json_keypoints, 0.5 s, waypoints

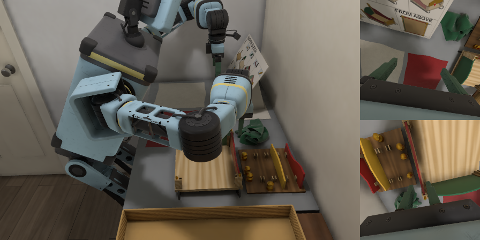R 469 -175 904, 0 0 -100, -100 3 0, 30. L 437 130 1010, -1 1 -100, -1 -100 -1, 110. Base. Camera 318 -961 1527, -4 81 -58, 100 0 -7
{"right": {"points": [468.8, -175.0, 1024.1, 493.8, -175.8, 904.1, 443.8, -174.4, 904.1]}, "left": {"points": [437.9, 129.0, 1130.4, 436.6, 64.7, 1010.0, 437.8, 194.7, 1010.8]}, "base": [0.0, 0.0, 0.000]}

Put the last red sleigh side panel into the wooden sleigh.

{"right": {"points": [483.9, -187.3, 1035.5, 507.1, -197.6, 915.6, 461.0, -178.2, 915.4]}, "left": {"points": [438.0, 128.9, 1130.3, 436.6, 64.6, 1009.9, 437.8, 194.6, 1010.7]}}
